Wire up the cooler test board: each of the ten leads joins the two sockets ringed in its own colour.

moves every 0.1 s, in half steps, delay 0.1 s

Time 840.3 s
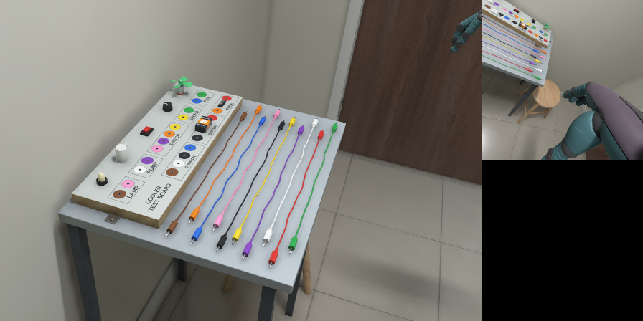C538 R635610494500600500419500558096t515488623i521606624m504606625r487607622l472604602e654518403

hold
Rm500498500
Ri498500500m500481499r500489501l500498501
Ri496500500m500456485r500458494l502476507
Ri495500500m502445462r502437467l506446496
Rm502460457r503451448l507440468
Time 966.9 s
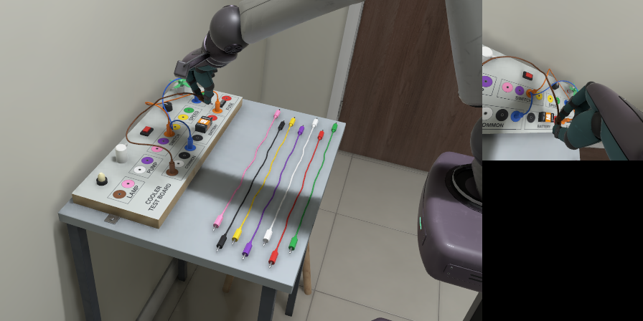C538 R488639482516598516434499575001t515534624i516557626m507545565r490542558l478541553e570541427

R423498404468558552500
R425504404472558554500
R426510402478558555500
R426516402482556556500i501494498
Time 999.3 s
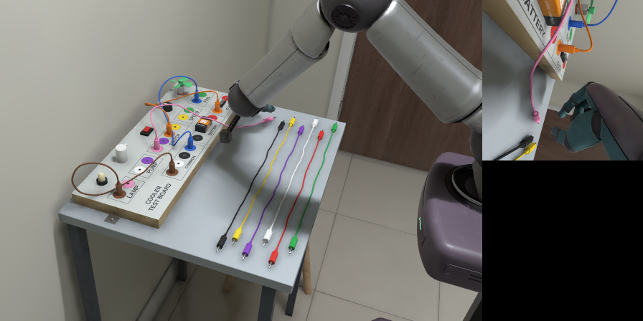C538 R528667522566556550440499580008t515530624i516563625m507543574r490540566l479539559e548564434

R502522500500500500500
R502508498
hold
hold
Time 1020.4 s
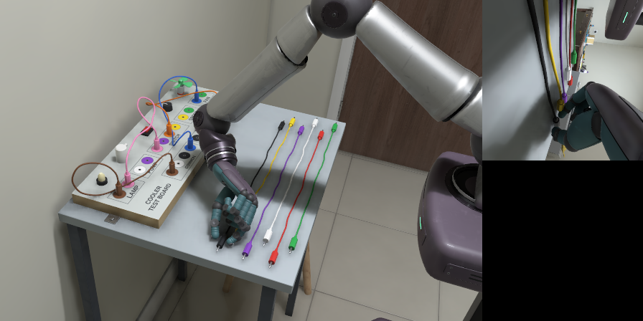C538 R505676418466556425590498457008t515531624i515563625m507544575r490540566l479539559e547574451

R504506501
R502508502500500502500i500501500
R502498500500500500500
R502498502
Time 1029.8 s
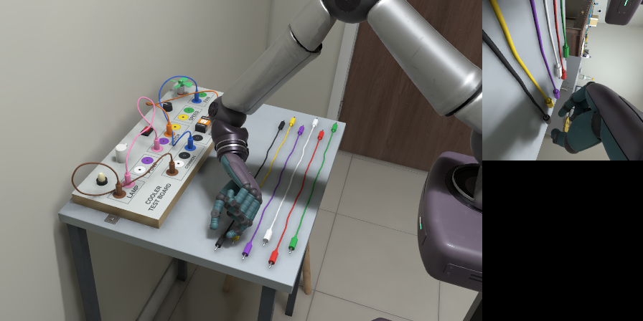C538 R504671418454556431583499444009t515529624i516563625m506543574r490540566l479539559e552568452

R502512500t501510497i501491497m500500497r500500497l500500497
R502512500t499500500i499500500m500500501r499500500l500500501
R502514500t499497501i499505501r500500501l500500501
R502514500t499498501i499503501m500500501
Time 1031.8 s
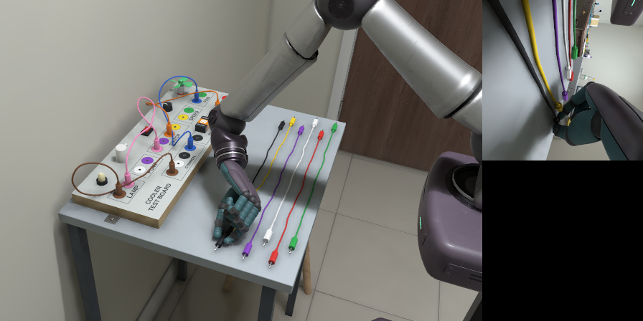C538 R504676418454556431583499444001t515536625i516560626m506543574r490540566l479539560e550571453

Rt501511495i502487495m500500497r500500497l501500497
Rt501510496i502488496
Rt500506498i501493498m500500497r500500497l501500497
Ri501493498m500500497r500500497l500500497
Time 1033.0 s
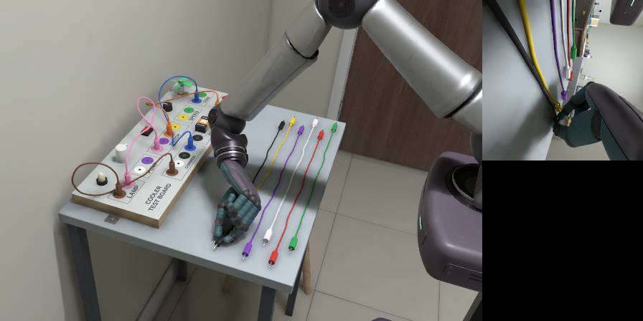C538 R504675418454556431583499444000t515537624i516559626m507544566r490541558l479540553e550571453

R499414506505500497500
R493394519518500488500
R485384530534498477500
R477392543551488467500
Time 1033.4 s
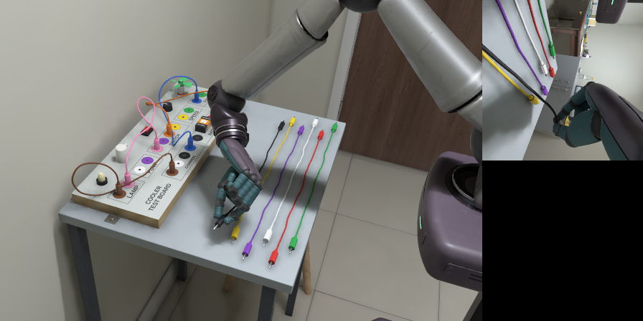C538 R504664420455559432583499444000t515537624i516559626m507544566r490541558l479540553e554562450

R472410550562476463500t500507498i501492497m500501499r499501499l500501499
R467432556566462465500t500508498i501491497
R467450556567454468500t501510497i502490496m500501498r500501499l500501499
R469464556569448474500t501512496i502489496r500501499l500500499
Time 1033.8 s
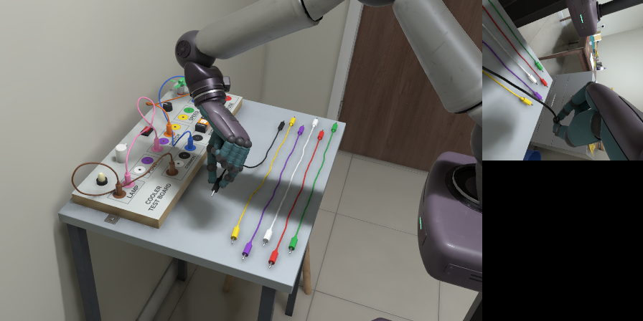C538 R501649428475583451588499453000t515537624i516558626m507544565r490542558l478541553e556555438

R472472554568442480500t501513495i502487495
R472478554567438486500t501514495i502486495m500500499r500501499l500500499
R474484555566436492500
R476490555563434497500
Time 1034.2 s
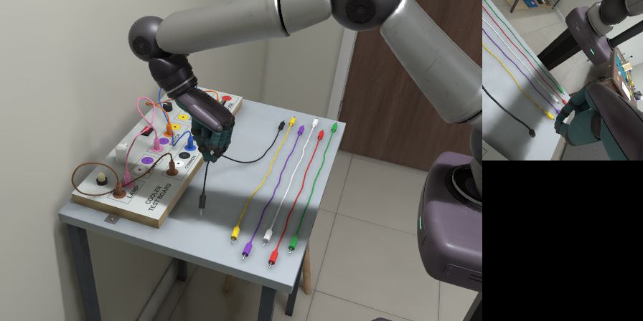C538 R496644439498599485599500486000t515542623i517553624m507545563r490543557l478541551e549561428

R478492553560434503500t500499502i500501502m499499511r500497510l501498508
R486496540544450502500
Rt500501501i500498501
Rt500502499i500497499r500500502
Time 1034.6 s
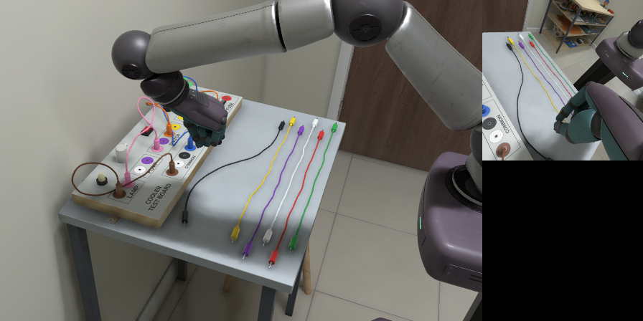C538 R492643448497599515598500519000t515541625i517554626m506544573r490540565l479539558e548562417

R501502504502496500500t501509497i502491497m500500499r500500498l500500499
Rt501513495i502488495m501500497r500500497l500500497
Rt500505499i500496499r500500497l501500497
R502498500i500496499m500500497r500500497l501501498
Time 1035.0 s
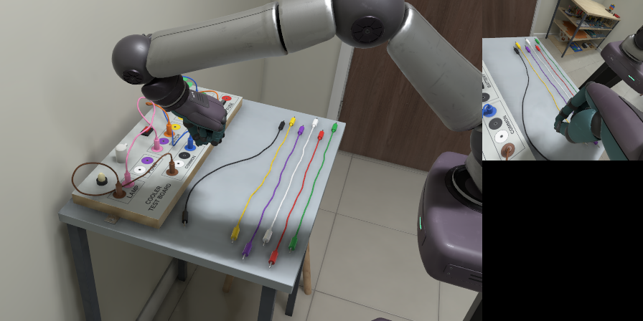C538 R492643449497598517598500521000t515542624i517552625m506544572r490540564l478540557e548562415

Rm500500497r500500497l500501498
Rm500500497r500501498
hold
Rt501504498
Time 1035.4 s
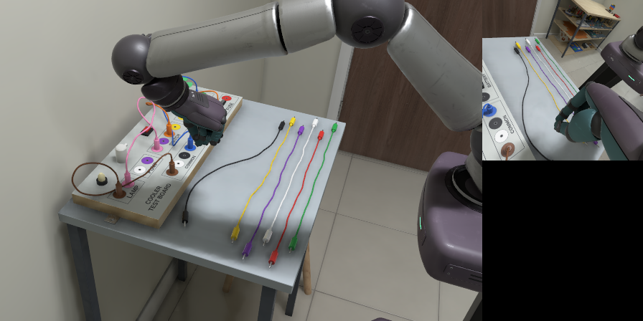C538 R492643448497598517598500522000t515542624i516553626m506544568r490540561l478541555e548562415

hold
hold
Ri501496499
hold
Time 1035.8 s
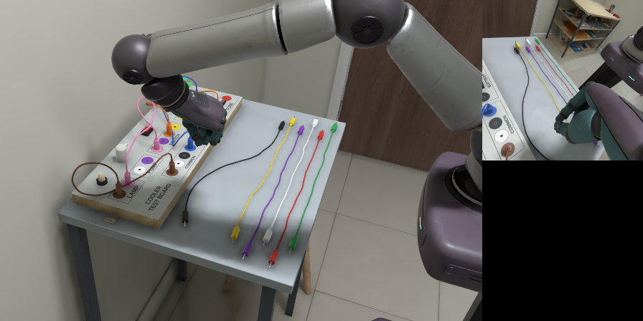C538 R492643448497598517598500522000t515541624i516553626m507544568r490541561l478541555e548562415

hold
hold
hold
hold
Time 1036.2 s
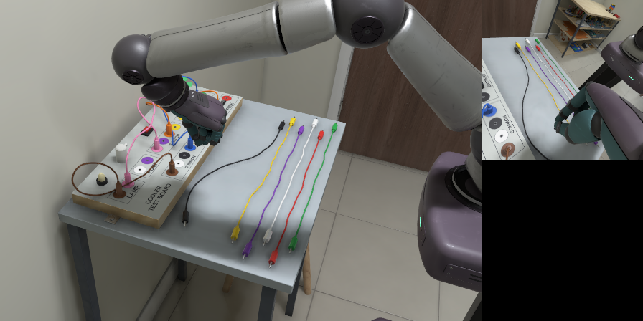C538 R492643448497598517598500522000t515541624i517553626m507544568r490541561l478541555e548562415

Rt500504499
Ri500497499
hold
Ri501497499
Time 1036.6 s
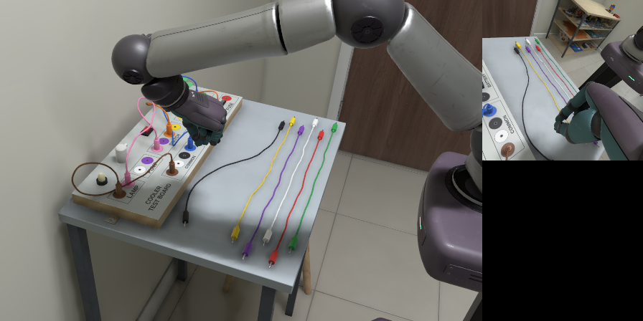C538 R492643448497598517598500522000t515541624i517553626m507544568r490541561l478541555e548562415

hold
hold
hold
hold
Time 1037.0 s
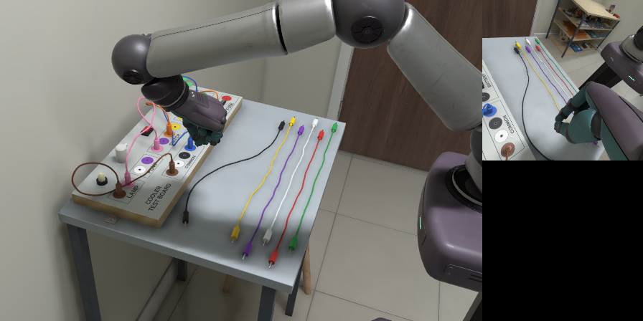C538 R492643448497598517598500522000t515541624i517553626m507544568r490541561l478541555e548562415

hold
Rt501503499
hold
hold
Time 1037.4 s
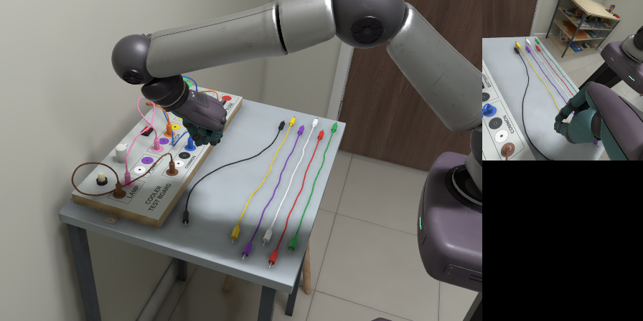C538 R492643448497598517598500522000t515541624i517553626m507544568r490541561l478541555e548562415

hold
hold
hold
hold
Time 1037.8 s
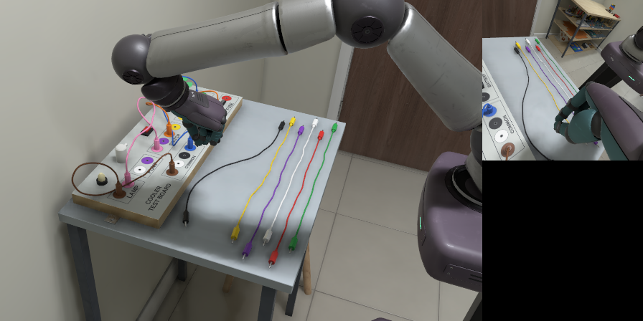C538 R492643448497598517598500522000t515541624i517553626m507544568r490541561l478541555e548562415

hold
hold
hold
hold
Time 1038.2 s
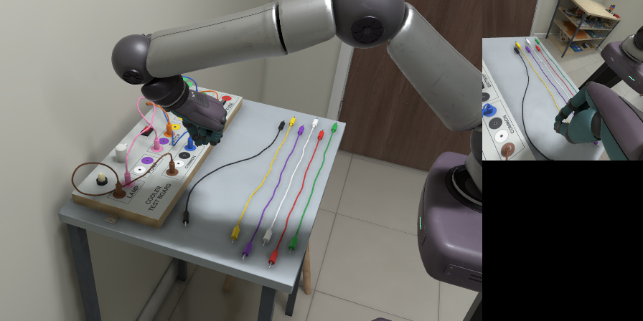C538 R492643448497598517598500522000t515541624i517553626m507544568r490541561l478541555e548562415

R490504484
R479510467502492500500t500502499i500499499m500500501r500500501l501499501
R469524449506470503500t500498499i500502499m500500504r500500502l501499502
R468536445511446506500t500495500i499505500m500500506r500501503l501498503
R473544451515426508500t500495500m500500505r500501503l500499503
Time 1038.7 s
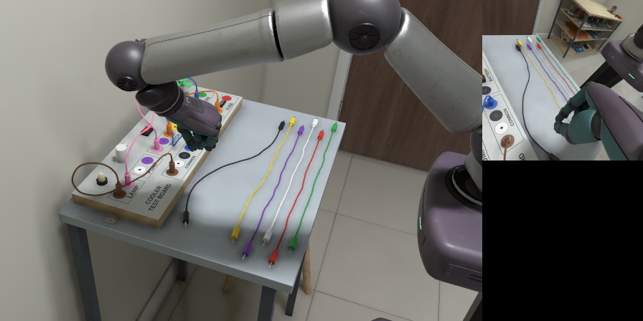C538 R489644444496598518597499526000t515541624i517553625m507544569r490541562l479540556e546564413

R478548460517414511500r500500502
R485552467516410513500r500500502
R488560474514410514500r500499501l500500501
R489572478512418514500r500499501e528480462
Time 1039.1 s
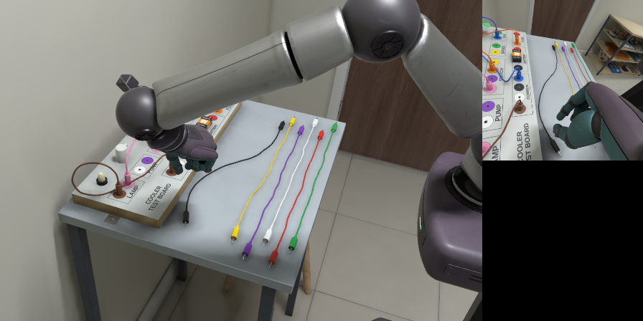C538 R484652437482596522576500565000t515536624i516558626m507544574r490541565l479539559e551560403

R493582481508430513500t500501501e513496470
R496582485505452509500i499499500
R499570490
R500546498i500499500
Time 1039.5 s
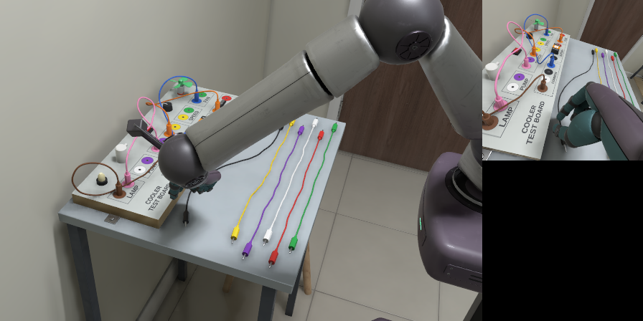C538 R481665433467593516544500590000t515536625i516558626m507544574r490540566l479539559e554558397

hold
hold
hold
hold
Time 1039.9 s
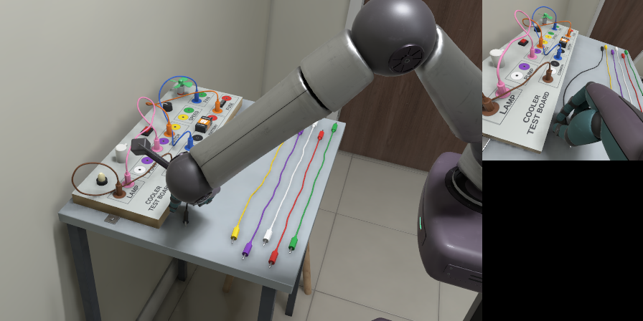C538 R481671433466593515540500592000t515537625i516557626m507544574r490540566l479539559e552561395

R504500501
R504506501
R504510501
R502512502
R502512502
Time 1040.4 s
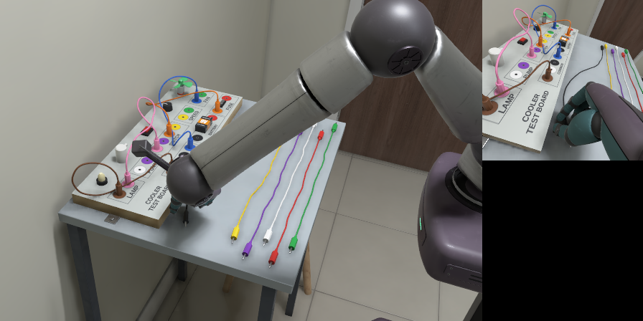C538 R481671433466593515540500592000t515537625i516557626m507544574r490540566l479539559e552562395

R502514502
R502514500
R502514500
R502514500
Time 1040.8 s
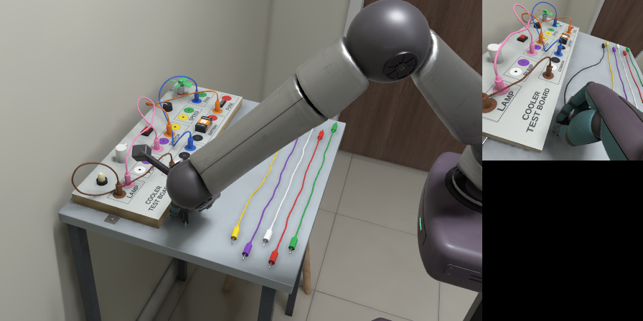C538 R481674433466593515540500592000t515537625i516557626m507544574r490540566l479539559e551563395

R502512500
hold
R502498502
R502498502
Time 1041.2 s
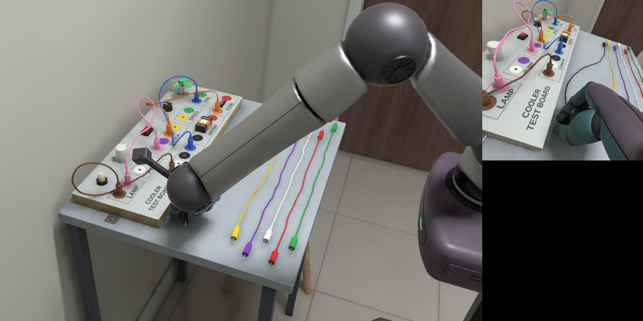C538 R481675433466593515540500592000t515538625i516557626m507544574r490540566l479539559e550564394

hold
Rt500499500
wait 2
R517498496
R529498492
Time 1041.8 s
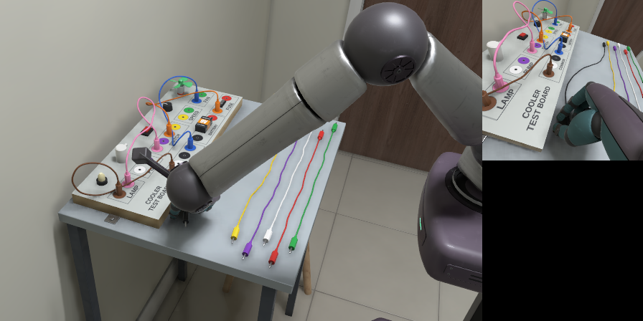C538 R481675433466593515540500592000t515537624i516557626m507544574r490540566l479539559e550564395

R540498488
R542498488
R543498486
R540498488
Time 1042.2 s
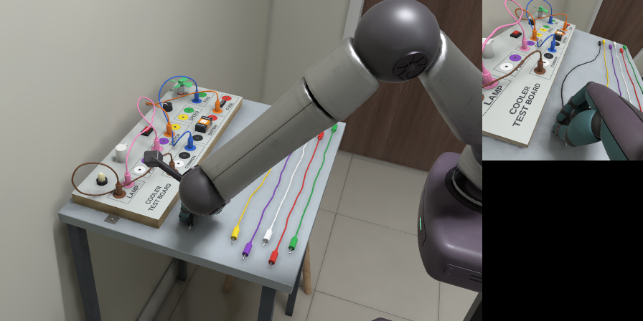C538 R487675431466593515540500592000t515537625i516557626m507544574r490540566l479539559e552562393

hold
R510500498
hold
hold
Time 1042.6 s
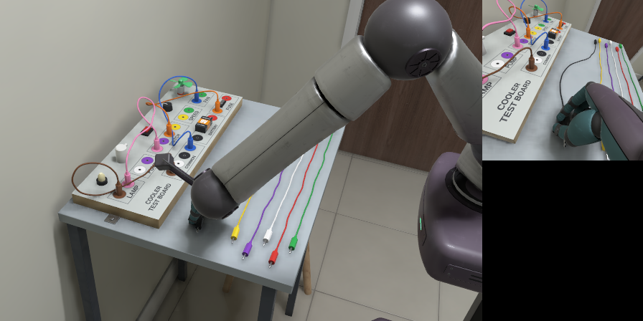C538 R490675430466593515540500592000t515537625i516557626m507544574r490540566l479539559e555560391

hold
R502498502
hold
hold
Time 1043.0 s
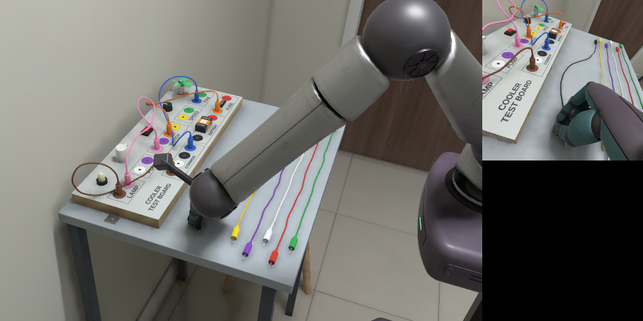C538 R490675430466593515540500592000t515537625i516557626m507544574r490540566l479539559e554560391

R502478500500502502500t500494500i499506500
R502458500500506500500
R502446500498528498500
R504452499493554491500
